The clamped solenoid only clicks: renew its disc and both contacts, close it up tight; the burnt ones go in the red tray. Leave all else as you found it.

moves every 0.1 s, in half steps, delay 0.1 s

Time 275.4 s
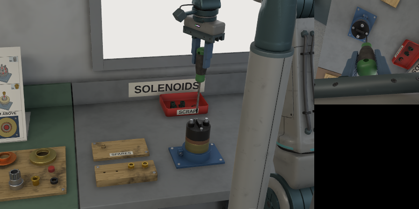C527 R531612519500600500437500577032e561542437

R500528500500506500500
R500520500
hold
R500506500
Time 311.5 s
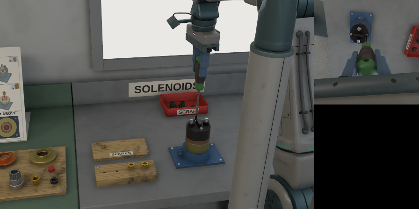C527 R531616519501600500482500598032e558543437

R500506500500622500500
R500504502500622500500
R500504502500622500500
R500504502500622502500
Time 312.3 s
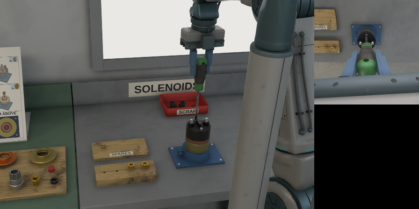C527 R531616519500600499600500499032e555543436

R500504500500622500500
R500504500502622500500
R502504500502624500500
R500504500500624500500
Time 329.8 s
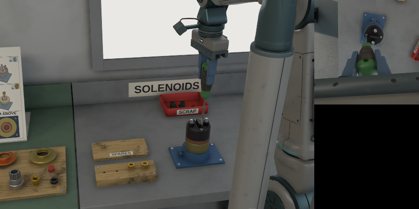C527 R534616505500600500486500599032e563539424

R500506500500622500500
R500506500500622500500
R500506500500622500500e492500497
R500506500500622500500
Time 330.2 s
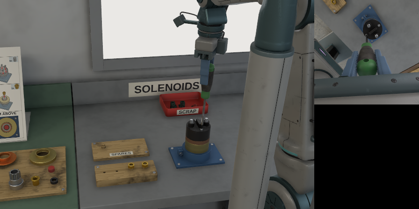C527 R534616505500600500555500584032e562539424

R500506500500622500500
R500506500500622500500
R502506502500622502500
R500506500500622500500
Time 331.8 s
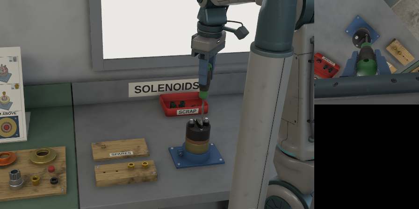C527 R534616505500600500435500424032e561539424

hold
hold
hold
R500496500
R500490500500496500500
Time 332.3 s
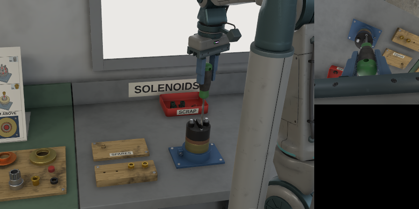C527 R534616505500600500422500438032e561539424

R500488500500466500500
R500494500500430500500
R500498500500400500500
R500500500500388500500
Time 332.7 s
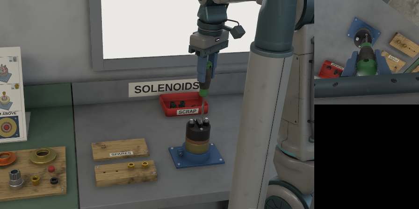C527 R534615505500600499445500417032e561539423

R500498500500382500500
R502500500500380500500
R502500500500380500500
R500500500500380500500
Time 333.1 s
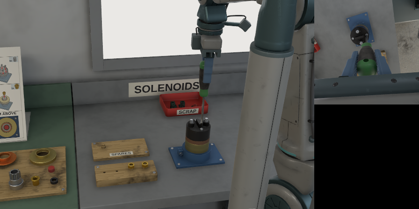C527 R534615505500600499533499405032e562539424

R500498500500380500500
R500500500500380500500
R502500500500380500500
R502500500500380500500
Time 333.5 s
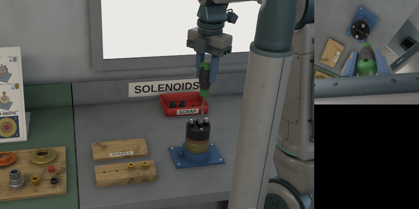C527 R534615505500600500587500451032e562539424

R500500500500380500500
R500500500500378500500
R500498500500378500500
R500498500500380500500
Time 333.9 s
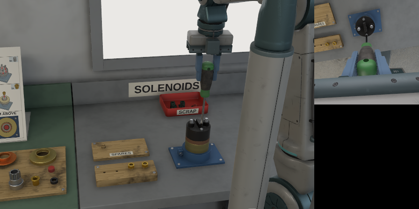C527 R534615505500600499595500532032e562539424

R500500500500380500500
R500500500500380500500
R502500502500380500500
R500498502500380500500
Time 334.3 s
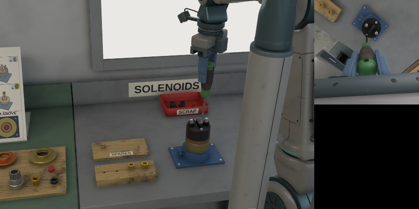C527 R534615505500600499531501595032e563539424

R500500500500380500500
R500500500500382500500
R500500500502390500500
R500500500502404500500
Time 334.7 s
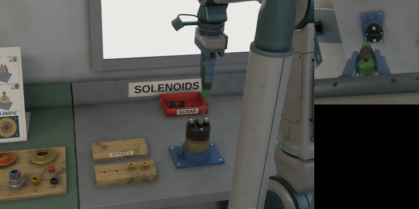C527 R534615505500600499453501588032e563539424

R500502498500440500500e493500497
R500506500
R498510500500496500500
R502510502500506500500
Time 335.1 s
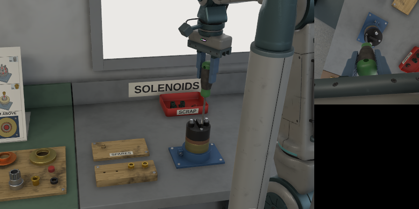C527 R534616505501600499432501573032e562539424

R502506500500536500500
R500506500500572500500
R500506500500600500500
R500506500500614500500
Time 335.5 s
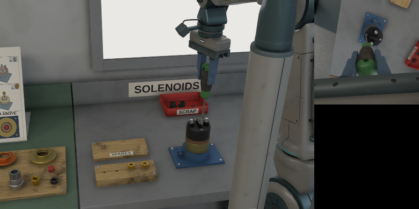C527 R534616505500600500457501590032e562539424

R500506500500620500500
R500506500500622500500
R500506500500622500500
R500506500500622500500
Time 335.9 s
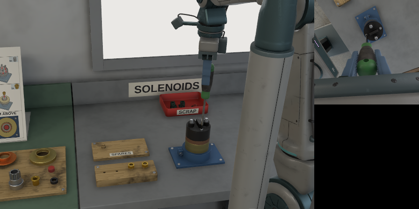C527 R534616505500600500536500593032e562539424

R500506500500622500500
R500506500500622500500
R500506500500622500500
R500506500500622500500
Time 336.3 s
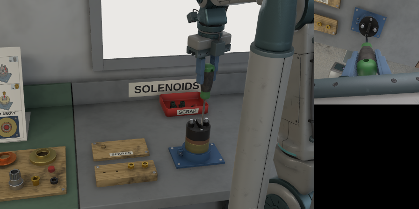C527 R534616505500600500593500536032e562539424

R500506500500622500500
R500506500500622500500
R500506500500622500500
R500506500500624500500
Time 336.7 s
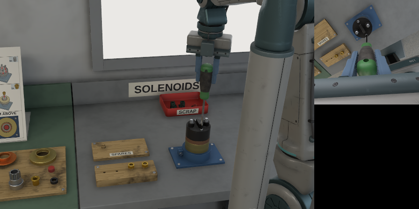C527 R534616505500600499590500456032e561539424

R500506500500624500500
R500506502500622500500
R500506502500622500500
R500506500500622500500
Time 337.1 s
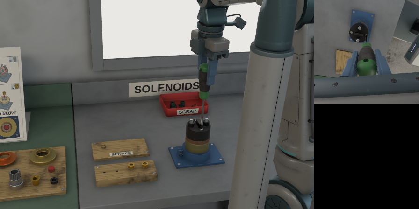C527 R534616505500600499517499402032e561539424

R500506500500622500500
R500506500500620500500
R500506500500612500500
R498506500500598498500
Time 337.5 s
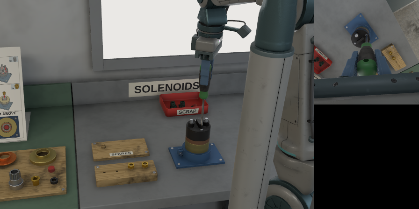C527 R534616505500600499448499414032e561539424

R500504500500562500500
hold
R500504500500506500500
hold
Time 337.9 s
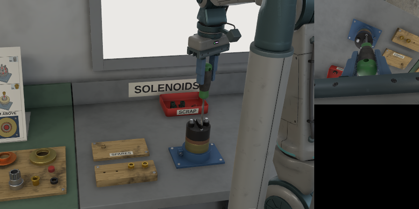C527 R534616505500600500422500438032e561539424

hold
hold
R502496500
R500490500500494500500
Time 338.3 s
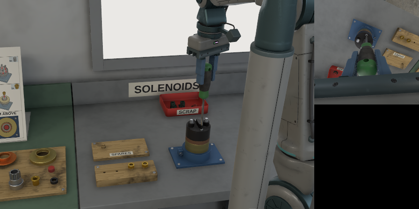C527 R534616505500600500422500438032e561539424

R500488500500464500500
R500494500500430500500
R502498500500402500500
R502500500500388500500
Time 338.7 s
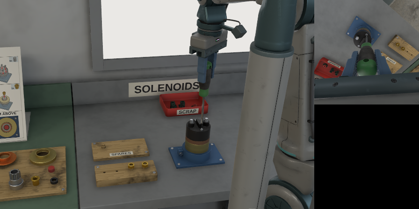C527 R534615505500600500462500408032e561539423

R500500500500380500500
R500500500500380500500
R500500500500380500500
R502498500500380500500
